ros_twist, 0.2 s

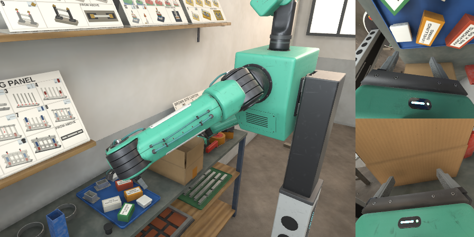R 521 -95 866, -3 98 -22, 100 3 0, 110. L 481 330 900, -15 -44 -89, 94 -33 0, 81. Base. Camera -259 976 1619, 58 -72 -39, -78 -63 1

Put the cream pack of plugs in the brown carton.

right_twist: {linear: {x: 0.000, y: 0.000, z: 0.000}, angular: {x: 0.00, y: 0.00, z: 0.00}}
right_gripper: {position: 0.110}
left_twist: {linear: {x: 0.080, y: 0.209, z: -0.003}, angular: {x: 1.14, y: -0.47, z: -0.17}}
left_gripper: {position: 0.076}
cmd_vel: {linear: {x: 0.000, y: 0.000}, angular: {z: 0.00}}
